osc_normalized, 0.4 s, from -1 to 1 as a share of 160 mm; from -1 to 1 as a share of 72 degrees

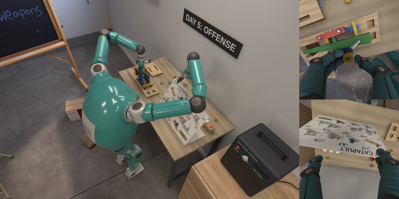R 453 -239 339, 0 0 -100, 0 100 0, 126, tips 0 -75 146, 12 74 147, -12 74 147. L 414 230 181, 2 2 -100, -54 -84 -3, 24, tips 0 21 146, 12 -21 146, -12 -20 147. Base. Camera -309 -760 1204, 42 51 -75, 77 -64 -1

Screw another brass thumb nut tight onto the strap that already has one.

[0.000, 0.000, 0.000, 0.000, 0.000, 0.000, -1.00, 0.000, 0.000, 0.000, 0.000, 0.000, 0.000, 0.000, 0.000, 0.000, 0.014, 0.001, 0.002, 0.000, 0.001, 0.612, 0.61, 0.000, 0.006, 0.000, 0.000, 0.000, 0.000, 0.000, -0.010, 0.001, 0.000, 0.000, 0.000]
